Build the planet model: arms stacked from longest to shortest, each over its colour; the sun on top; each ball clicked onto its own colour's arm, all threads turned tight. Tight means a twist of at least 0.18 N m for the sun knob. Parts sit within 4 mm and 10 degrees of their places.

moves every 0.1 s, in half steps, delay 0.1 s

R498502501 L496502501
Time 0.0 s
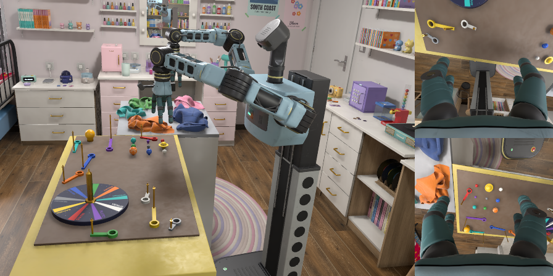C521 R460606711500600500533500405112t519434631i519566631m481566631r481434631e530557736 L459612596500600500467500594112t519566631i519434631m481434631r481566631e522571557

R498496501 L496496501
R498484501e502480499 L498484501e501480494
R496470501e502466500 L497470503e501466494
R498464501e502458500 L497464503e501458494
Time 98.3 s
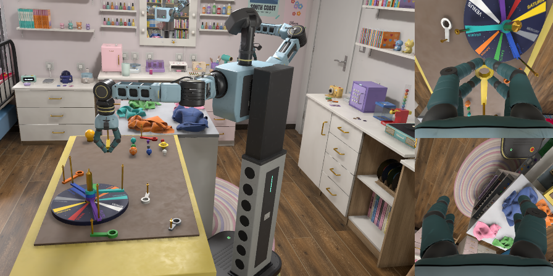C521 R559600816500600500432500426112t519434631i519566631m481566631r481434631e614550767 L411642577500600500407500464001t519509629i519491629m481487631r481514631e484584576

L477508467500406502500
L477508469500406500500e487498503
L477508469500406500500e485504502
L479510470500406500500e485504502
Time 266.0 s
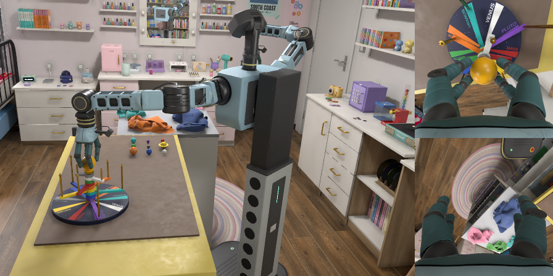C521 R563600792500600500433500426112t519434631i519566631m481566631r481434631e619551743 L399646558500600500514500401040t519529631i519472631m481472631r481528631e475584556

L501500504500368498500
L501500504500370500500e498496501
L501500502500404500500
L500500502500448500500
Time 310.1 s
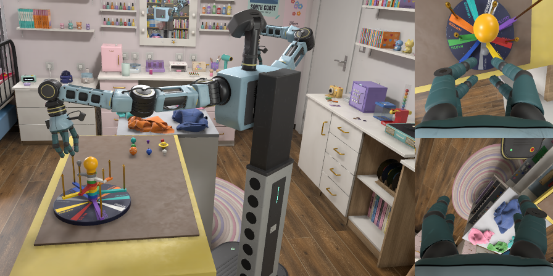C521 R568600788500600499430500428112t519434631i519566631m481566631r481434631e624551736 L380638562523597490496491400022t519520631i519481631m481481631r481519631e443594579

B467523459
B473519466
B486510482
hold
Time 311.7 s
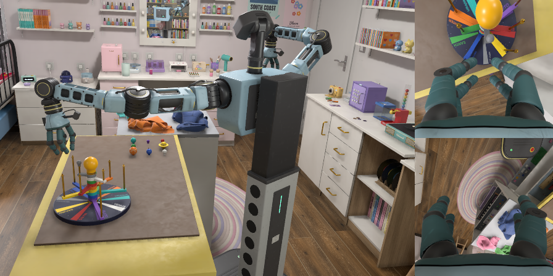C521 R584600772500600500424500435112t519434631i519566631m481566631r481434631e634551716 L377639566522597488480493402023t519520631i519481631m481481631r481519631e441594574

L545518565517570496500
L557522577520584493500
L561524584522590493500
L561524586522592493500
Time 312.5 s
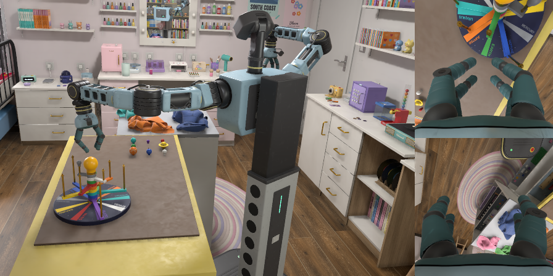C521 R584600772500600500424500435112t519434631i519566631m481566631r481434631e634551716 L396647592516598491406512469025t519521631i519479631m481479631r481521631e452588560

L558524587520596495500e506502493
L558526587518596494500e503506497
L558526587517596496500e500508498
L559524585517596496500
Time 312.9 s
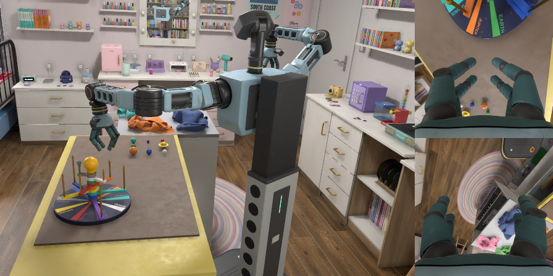C521 R584600772500600500424500435112t519434631i519566631m481566631r481434631e634551716 L406651607514599492405515528025t519521631i519479631m481479631r481521631e452589560

L557524585517594498500t500501500i500499500m500499500r500501500
L557524585515594498500
L558526587513594497500
L558526587513596497500
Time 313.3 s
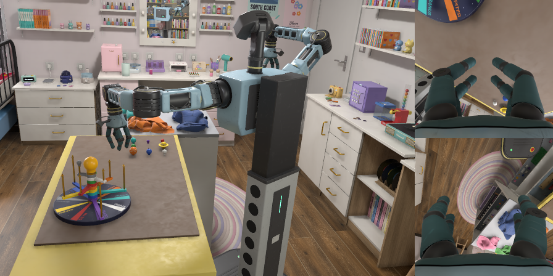C521 R584600772500600500424500435112t519434631i519566631m481566631r481434631e634551716 L416656621511599494436512576027t519522631i519479631m481479631r481521631e450591562

L556524587513596499500
L557524585513596499500
L557524583513594499500t500501500i500499500m500499500r500501500
L557526583511594499500
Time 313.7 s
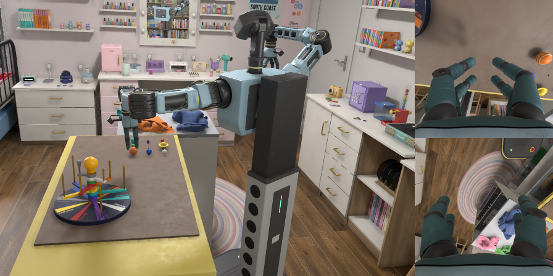C521 R584600772500600500424500435112t519434631i519566631m481566631r481434631e634551716 L426660636508600495490506599027t519522631i519478631m481478631r481522631e445595568

L557526585510594501500
L557526585510596502500
L557524585510596502500
L557524585508596502500
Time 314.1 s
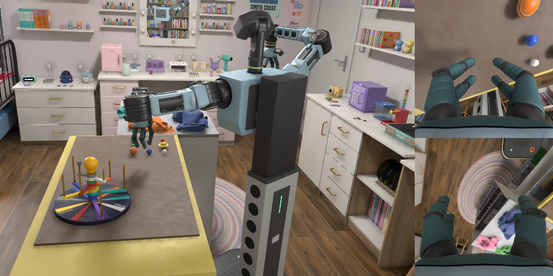C521 R584600772500600500424500435112t519434631i519566631m481566631r481434631e634551716 L436664650505600497547501588029t519523631i519478631m481478631r481522631e439601578

L557524585508594502500e477528566
L557526585506594501500
L557526585506594501500
L554528580505592503500
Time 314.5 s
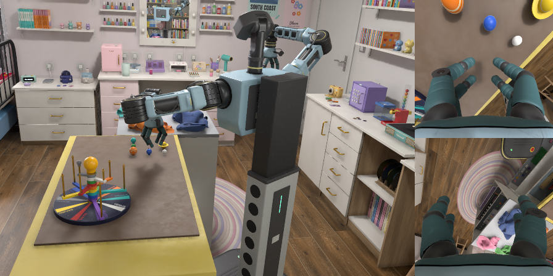C521 R584600772500600500424500435112t519434631i519566631m481566631r481434631e634551716 L446668665503600498588499548029t519523631i519478631m481478631r481522631e435607592

L551530575505586503500
L540530560503568503500
L528526542501548502500
L516518525502526500500
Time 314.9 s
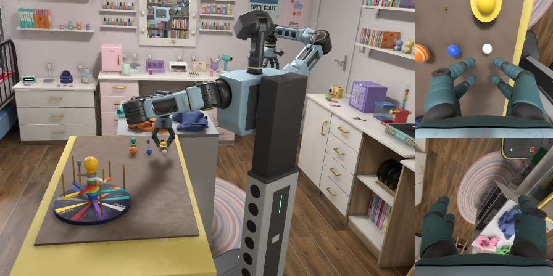C521 R584600772500600500424500435112t519434631i519566631m481566631r481434631e634551716 L454673676500600499600500505029t519523631i519478631m481478631r481522631e435612604

L507510512502512500500
L502504507
L501502504
hold
hold
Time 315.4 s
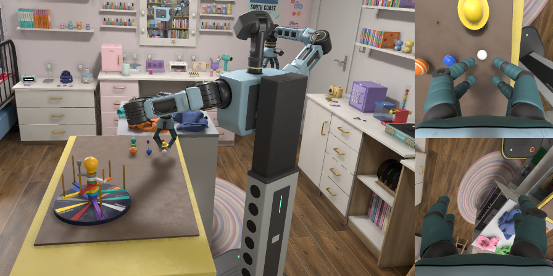C521 R584600772500600500424500435112t519434631i519566631m481566631r481434631e634551716 L455674677500600500600500500029t519523631i519478631m481478631r481522631e435613606

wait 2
L500502502
L498502501
hold
L498502501
hold
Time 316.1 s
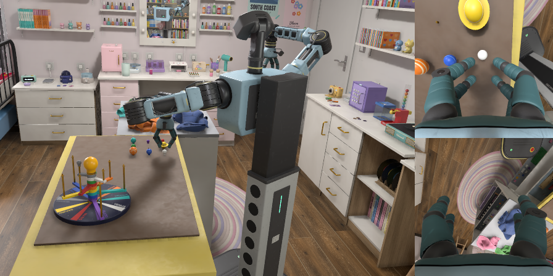C521 R584600772500600500424500435112t519434631i519566631m481566631r481434631e634551716 L454675677500600500600500500029t519523631i519478631m481478631r481522631e435613605

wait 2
L498514501500502500500
L496528501
L494542500
L496548501500502500500
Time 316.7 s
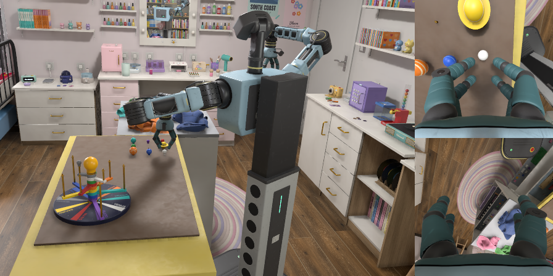C521 R584600772500600500424500435112t519434631i519566631m481566631r481434631e634551716 L454677677500600500600500499029t519523631i519478631m481478631r481522631e435614605

L498542500
L500532502
L500520502
hold
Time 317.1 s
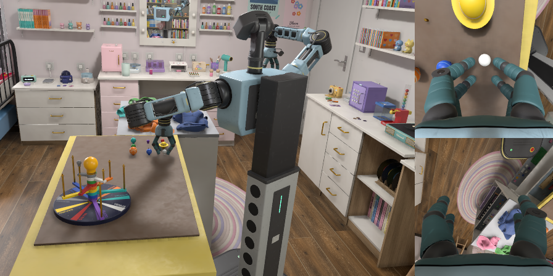C521 R584600772500600500424500435112t519434631i519566631m481566631r481434631e634551716 L453684676500600500600500498029t519523631i519478631m481478631r481522631e436616605

hold
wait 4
Lt500495500i500505500m500505500r500495500
hold
Lt500495500i500505500m500505500r500495500
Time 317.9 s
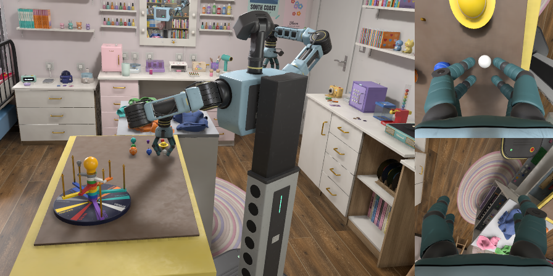C521 R584600772500600500424500435112t519434631i519566631m481566631r481434631e634551716 L453685676500600500600500498025t519520631i519480631m481479631r481520631e436616605

Lt500495500i500505500m500505500r500495500
Lt500495500i500505500m500505500r500495500
Lt500500499i500501500m500505500r500495500
Lt500501499i500500499m500505500r500495500
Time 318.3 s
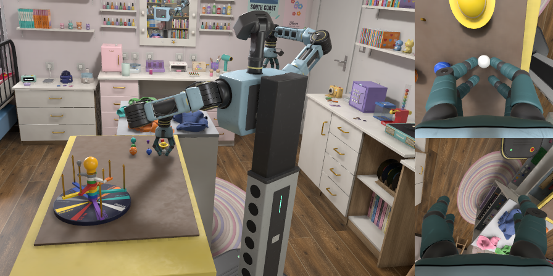C521 R584600772500600500424500435112t519434631i519566631m481566631r481434631e634551716 L453685676500600500600500498018t519516632i519483632m481485631r481515631e436616605

Li500500499m500505500r500495500
Lm500505500r500495500
Lm500505500r500495500
Lm500505500r500495500
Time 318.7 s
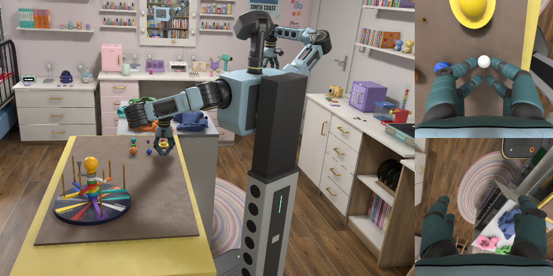C521 R584600772500600500424500435112t519434631i519566631m481566631r481434631e634551716 L453685676500600500600500498020t519518631i519482631m481491631r481509631e436616605

Lt500499500i500502499m500502499r500499499
Lt500496499i500507498m500506497r500495497
Lt500493498i500512496m500510495r500490495
Lm500510495r500490495
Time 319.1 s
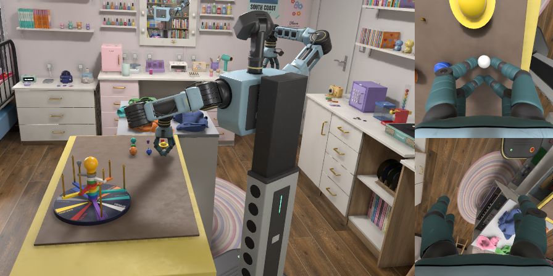C521 R584600772500600500424500435112t519434631i519566631m481566631r481434631e634551716 L453685676500600500600500498017t519517631i519483631m481494631r481507630e436616605

Lt500493497
Lr500490496
Lt500493498
hold
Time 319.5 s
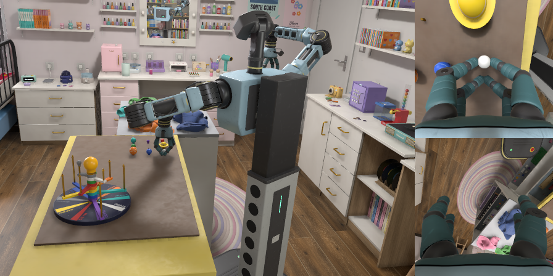C521 R584600772500600500424500435112t519434631i519566631m481566631r481434631e634551716 L453685676500600500600500498016t519516630i519484631m481494630r481506630e436616605

hold
L501492502
L500470502
L494444490498494500500
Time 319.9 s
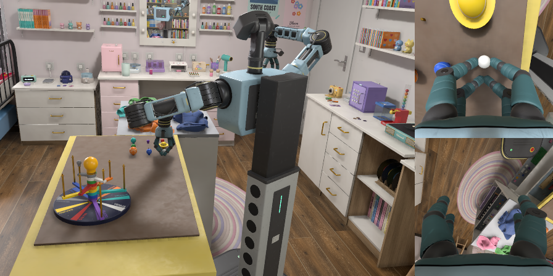C521 R584600772500600500424500435112t519434631i519566631m481566631r481434631e634551716 L453684676500600500600500498016t519516631i519484631m481494630r481506630e436615605

L487420472498488500500
L476416442498476500500
L462426408500462500500
L452444382498452500500
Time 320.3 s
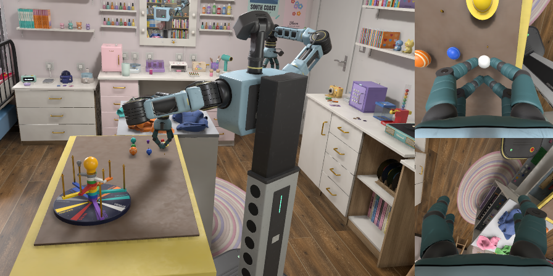C521 R584600772500600500424500435112t519434631i519566631m481566631r481434631e634551716 L450670670500600500600500507016t519516631i519484631m481494630r481506630e435608594

L448456367498448500500
L447462362498446500500
L449464361498446500500
L452466359498446500500
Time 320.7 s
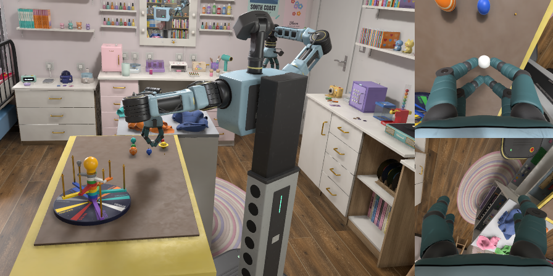C521 R584600772500600500424500435112t519434631i519566631m481566631r481434631e634551716 L441662646500600501593500538016t519516631i519484631m481494630r481506630e444596569

L454464358498446500500e609430390
L456464357498446500500
L458464357498446500500
L461466356498446500500
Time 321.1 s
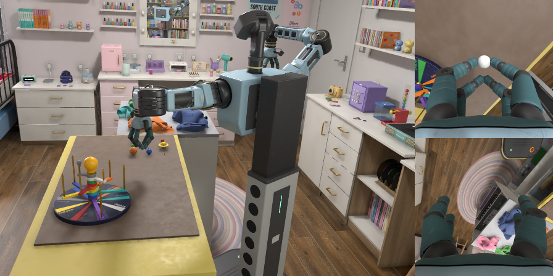C521 R584600772500600500424500435112t519434631i519566631m481566631r481434631e634551717 L433656621500600501576499565016t519516631i519484631m481494630r481506630e463584551

L463466356498446500500
L467464355498448500500e606472463
L470464354498448500500e596480473
L472466352498448500500e586484481
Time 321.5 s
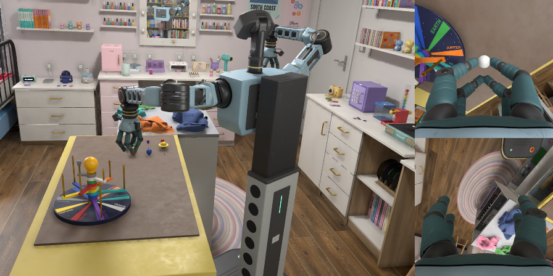C521 R584600772500600500424500435112t519434631i519566631m481566631r481434631e634551717 L426649596500600501551499586016t519516631i519484631m481494630r481506630e482579544

L474468351496446499500e567488488
L476470353496446499500e551494493
L480476361498448500500
L485484381498456501500
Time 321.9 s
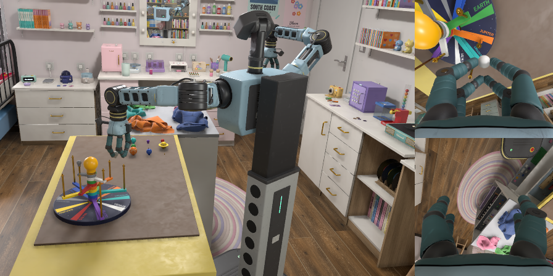C521 R584600772500600500424500435112t519434631i519566631m481566631r481434631e634551717 L422644570500600501521499598016t519516631i519484631m481494630r481506630e492577542

L490492409498468501500
L494496443496480499500
L495500470498488500500
hold
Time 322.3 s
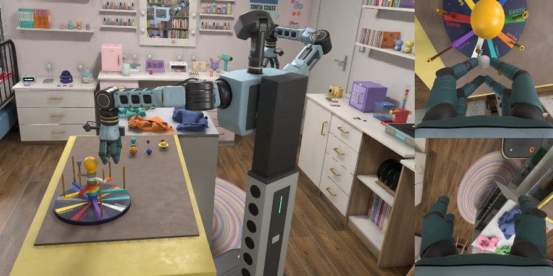C521 R584600772500600500424500435112t519434631i519566631m481566631r481434631e634551717 L420642554500600501502499600016t519516631i519484631m481494630r481506630e494577542

L499500498
hold
hold
L501500504498500500500
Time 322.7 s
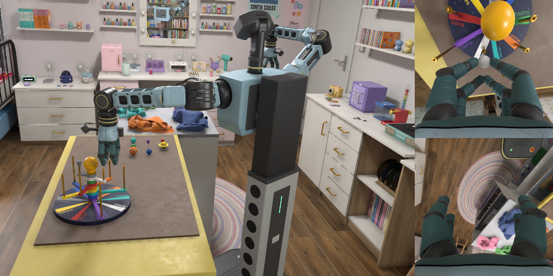C521 R584600772500600500424500435112t519434631i519566631m481566631r481434631e634551717 L419642553500600501501499600016t519516631i519484631m481494630r481506630e494577542

hold
hold
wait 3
L501498504
hold
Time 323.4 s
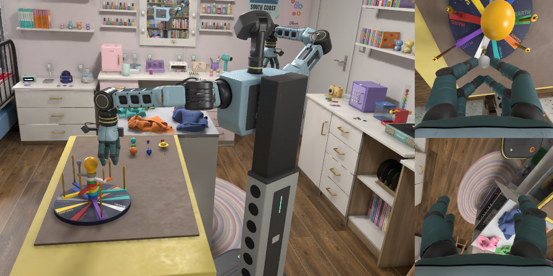C521 R584600772500600500424500435112t519434631i519566631m481566631r481434631e634551717 L420642553500600500501500600016t519516631i519484631m481494630r481506630e494576542

hold
hold
L495506503496500501500
L489510503493500502500
L488514505494500500500
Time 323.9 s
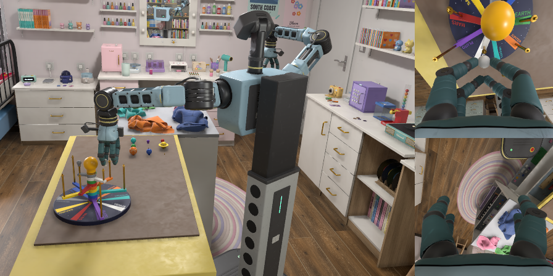C521 R584600772500600500424500435112t519434631i519566631m481566631r481434631e634551717 L419643553500600498501502600016t519516631i519484631m481494630r481506630e493576542

L490514506496500501500
L495514503
L500512502
hold
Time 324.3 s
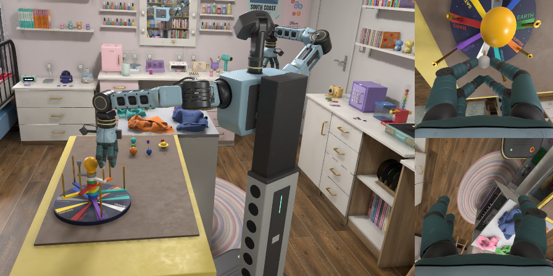C521 R584600772500600500424500435112t519434631i519566631m481566631r481434631e634551717 L417645553499600496501504600016t519516630i519484631m481494630r481506630e492576542

hold
hold
hold
L499504506t500487495i500521491m500519489r500481489
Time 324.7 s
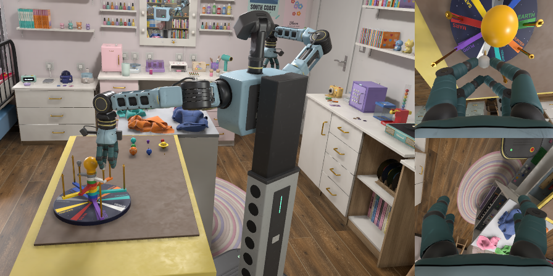C521 R584600772500600500424500435112t519434631i519566631m481566631r481434631e634551717 L418645553499600496501504600016t519516630i519484631m481494630r481506630e492576542

L500506506t500478489i500533481m500531478r500469478
L500512506t500474485i500539474m500536471r500464471
L500514506i500540473m500536471
L499518506t500476487
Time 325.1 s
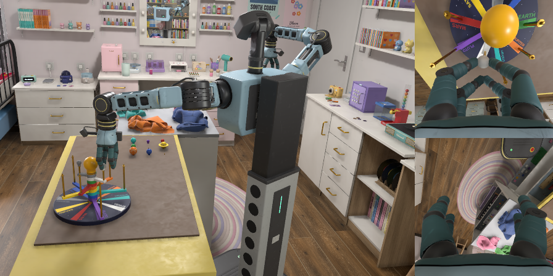C521 R584600772500600500424500435112t519434631i519566631m481566631r481434631e634551717 L418647553499600496500504600013t519513629i519484631m481495630r481505630e491577542

L499522506
L499522506
L499524506
hold
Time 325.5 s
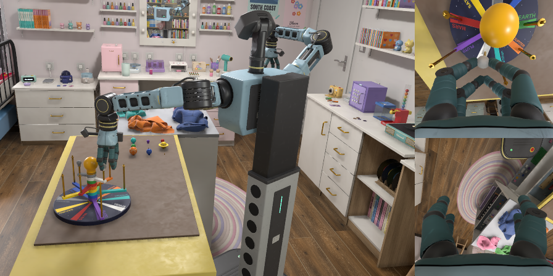C521 R585600772500600500424500435112t519434631i519566631m481566631r481434631e633551717 L418647553498600496500504600013t519513629i519484630m481495630r481505630e491577542

L497522503
L497514503
L497506503
L499500504
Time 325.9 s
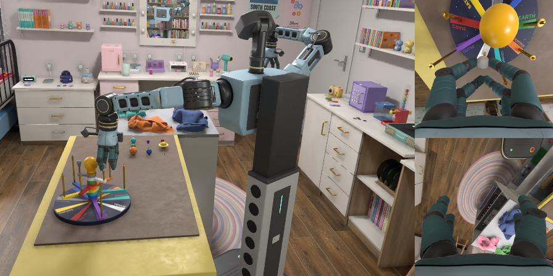C521 R584600772500600500424500435112t519434631i519566631m481566631r481434631e633551717 L418647553498600496500504600013t519513629i519484630m481495630r481505630e491577542

L499498504
L499496504
hold
hold
